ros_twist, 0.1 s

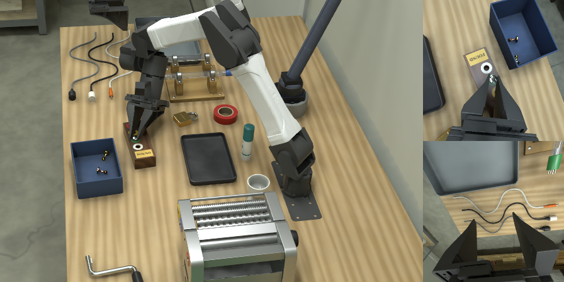R 401 -293 118, 3 -2 -100, -5 100 -2, 75. L 410 118 46, 27 51 -82, 88 -47 0, 15. Camera 509 1409 1110, -17 -75 -64, -98 18 5

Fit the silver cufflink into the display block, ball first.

right_twist: {linear: {x: 0.000, y: 0.000, z: 0.000}, angular: {x: 0.00, y: 0.00, z: 0.00}}
right_gripper: {position: 0.075}
left_twist: {linear: {x: 0.000, y: 0.000, z: 0.000}, angular: {x: 0.00, y: 0.00, z: 0.00}}
left_gripper: {position: 0.030}
